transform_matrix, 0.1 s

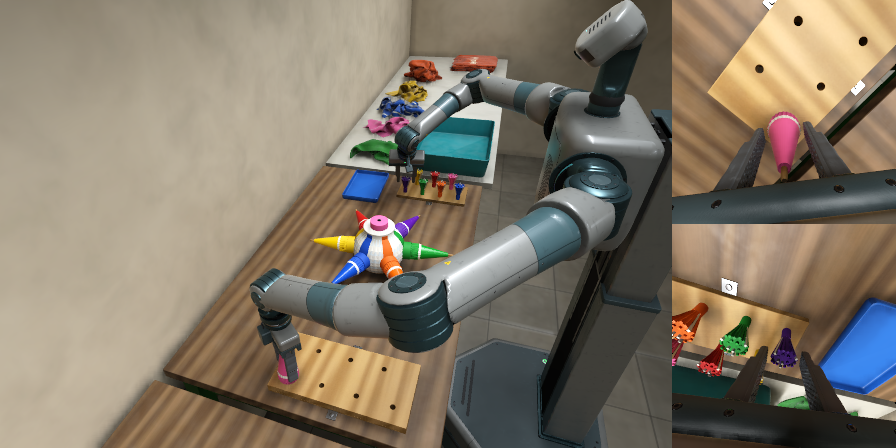R 560 -441 76, 8 -46 -88, 99 17 0, 48. L 650 495 65, 0 0 -100, -76 65 0, 58. Base. Camera 285 1012 930, 31 -75 -59, -94 -34 -5
right matrix: -0.154 0.985 0.077 0.560 0.871 0.172 -0.459 -0.441 -0.466 -0.004 -0.885 0.076; gripper: 0.048
left matrix: -0.645 -0.764 0.000 0.650 -0.764 0.645 0.000 0.495 0.000 -0.001 -1.000 0.065; gripper: 0.058
base: 0.000 0.000 0.000

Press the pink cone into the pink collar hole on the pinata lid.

right matrix: -0.154 0.985 0.077 0.560 0.872 0.172 -0.459 -0.441 -0.465 -0.004 -0.885 0.075
left matrix: -0.645 -0.764 0.000 0.649 -0.764 0.645 0.000 0.495 0.000 -0.001 -1.000 0.065
